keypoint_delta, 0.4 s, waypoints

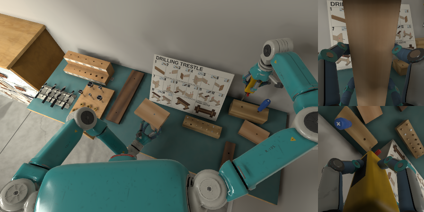R 370 720 445, 0 100 -1, -95 0 31, 34, tips 0 -25 121, 23 0 121, 0 23 121, -24 0 121. L -85 903 339, 58 0 81, 57 -71 -41, 79, tips 0 48 123, 45 0 122, 0 -45 122, -48 0 123. Base. Camera 1025, -6 90 44, 100 7 0

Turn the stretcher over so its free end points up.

R526544506486501501516501498t500538470i452500451m501452450r547501452 L500500500491511505508490493t500460487i441492461m508560461r553493474 B500500500
